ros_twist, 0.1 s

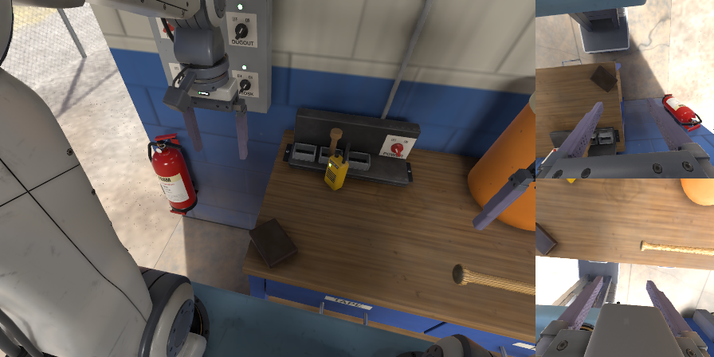R 532 -305 1213, -1 -1 -100, 0 -100 2, 80. L 578 193 1232, 0 0 -100, 0 100 0, 80. Camera 236 18 1569, 64 15 -75, 23 -97 0

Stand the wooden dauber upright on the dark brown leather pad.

right_twist: {linear: {x: 0.172, y: 0.170, z: -0.049}, angular: {x: -0.27, y: 0.05, z: -0.17}}
right_gripper: {position: 0.080}
left_twist: {linear: {x: 0.000, y: 0.000, z: 0.000}, angular: {x: 0.00, y: 0.00, z: 0.00}}
left_gripper: {position: 0.080}
